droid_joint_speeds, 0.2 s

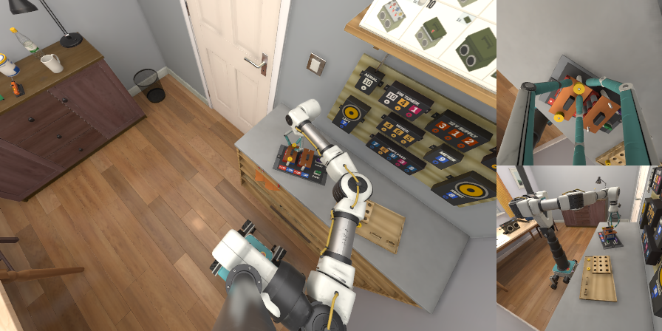R joints 90 -9 -96 59 92 -84 137, 630 183 90, 0 0 -100, 37 -93 0, 34, tips 0 -23 199, 20 11 199, -21 12 199. Torso joints 363. Base. Camera 51 36 1045, 31 26 -92, 63 -77 0

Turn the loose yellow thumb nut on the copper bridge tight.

[-0.02, -0.01, 0.04, -0.03, -0.03, -0.03, -1.05, 0.80, 0.000, 0.000, 0.000, 0.000, 0.000, 0.000, 0.000, 0.000, 0.000, 0.000, 0.000, 0.000, 0.00]
